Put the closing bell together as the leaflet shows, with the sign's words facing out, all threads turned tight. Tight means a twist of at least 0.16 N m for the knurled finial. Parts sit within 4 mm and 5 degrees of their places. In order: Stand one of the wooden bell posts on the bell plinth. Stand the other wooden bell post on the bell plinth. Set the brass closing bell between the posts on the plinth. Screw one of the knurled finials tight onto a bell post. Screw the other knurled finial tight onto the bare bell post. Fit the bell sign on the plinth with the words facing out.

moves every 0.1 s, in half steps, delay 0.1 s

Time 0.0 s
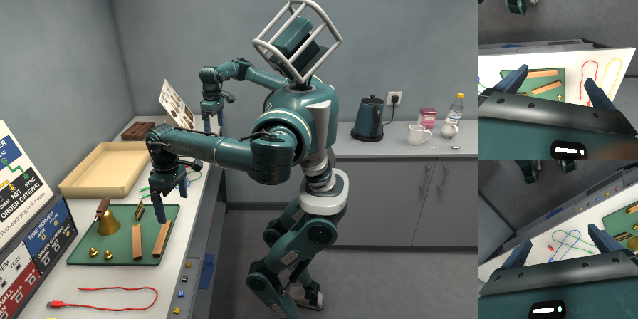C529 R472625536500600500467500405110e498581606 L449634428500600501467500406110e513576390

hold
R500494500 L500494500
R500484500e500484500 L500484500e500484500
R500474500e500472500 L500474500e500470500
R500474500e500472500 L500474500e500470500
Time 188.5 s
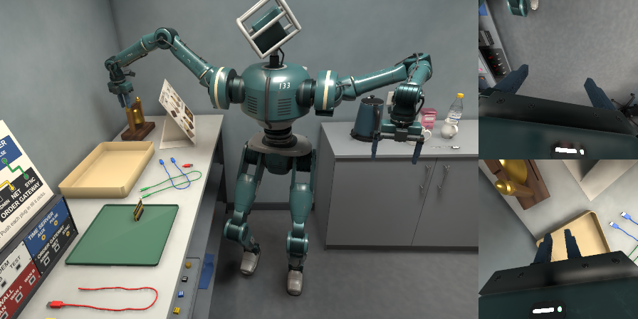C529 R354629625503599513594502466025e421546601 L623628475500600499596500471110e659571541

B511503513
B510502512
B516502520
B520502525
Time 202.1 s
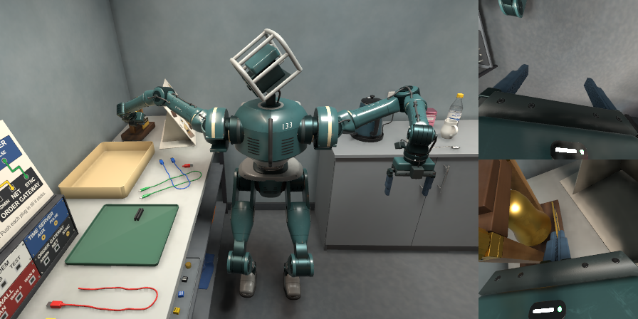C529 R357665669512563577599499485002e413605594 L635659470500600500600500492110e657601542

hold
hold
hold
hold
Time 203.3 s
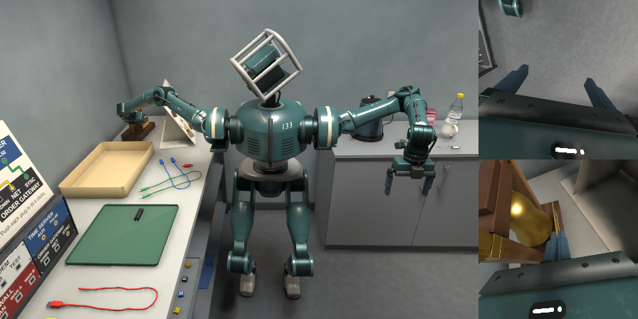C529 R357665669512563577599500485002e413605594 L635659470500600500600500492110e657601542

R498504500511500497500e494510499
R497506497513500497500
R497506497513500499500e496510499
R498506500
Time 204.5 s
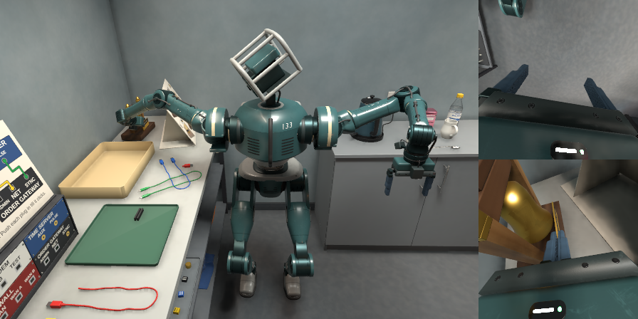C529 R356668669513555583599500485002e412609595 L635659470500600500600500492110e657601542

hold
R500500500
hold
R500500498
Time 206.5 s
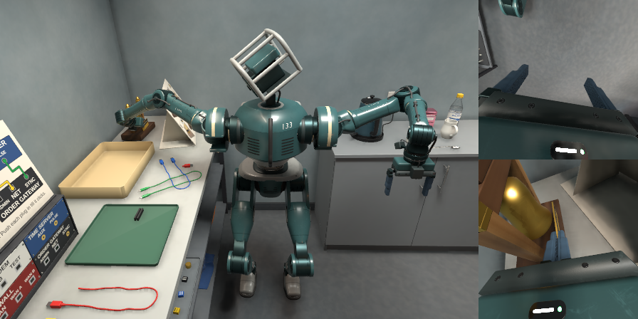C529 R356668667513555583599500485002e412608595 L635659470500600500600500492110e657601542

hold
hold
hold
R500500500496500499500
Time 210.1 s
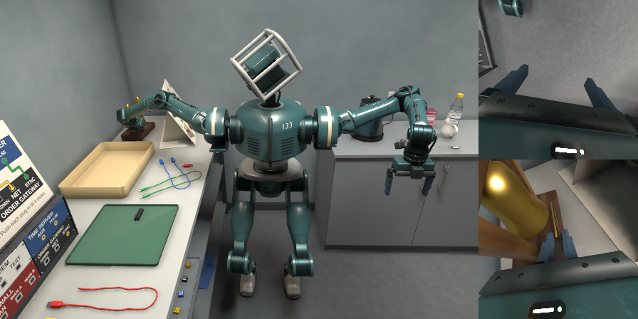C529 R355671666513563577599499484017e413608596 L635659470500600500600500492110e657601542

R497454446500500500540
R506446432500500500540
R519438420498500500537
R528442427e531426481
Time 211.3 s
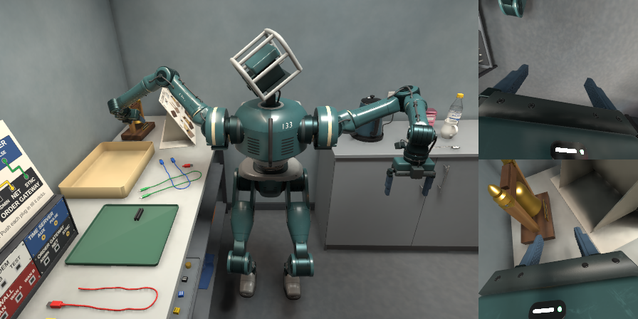C529 R361651640513563577599499484060e421583588 L635659470500600500600500492110e657601542

hold
hold
hold
hold
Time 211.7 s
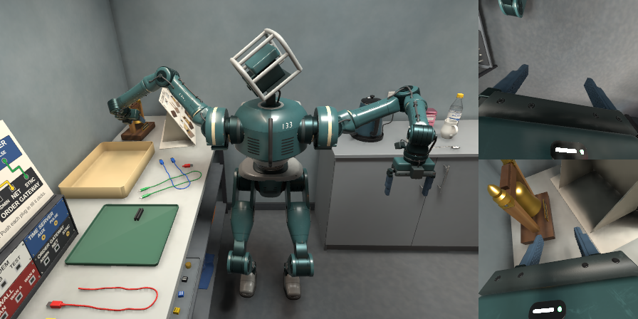C529 R361651640513563577599499484060e421583588 L635659470500600500600500491110e657601542

hold
hold
hold
hold
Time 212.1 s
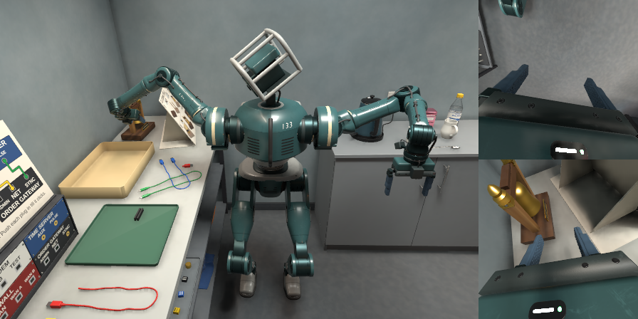C529 R361651640513563576599499484060e421583588 L635659470500600500600500491110e657601542

hold
hold
hold
hold
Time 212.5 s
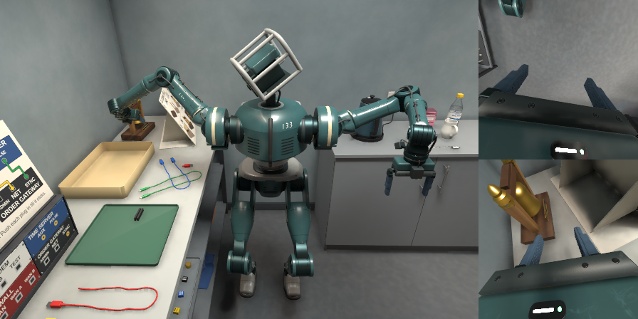C529 R361651640513563576599499484060e421583588 L635659470500600500600500491110e657601542

hold
hold
hold
hold
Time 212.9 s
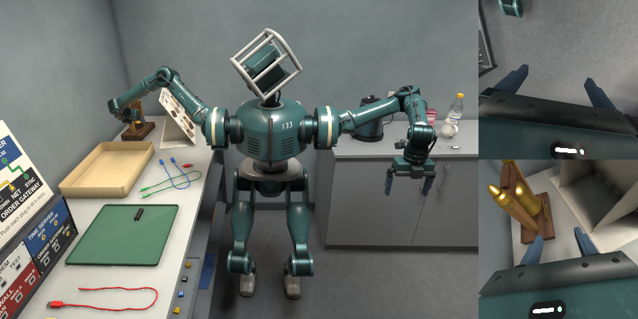C529 R361651640513563576599499484060e421583588 L635659470500600500600500492110e657601542

hold
hold
hold
hold
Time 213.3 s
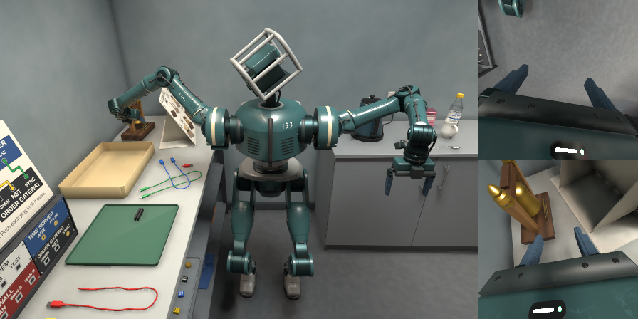C529 R361651640513563576599499484060e421583588 L635659470500600500600500492110e657601542

done
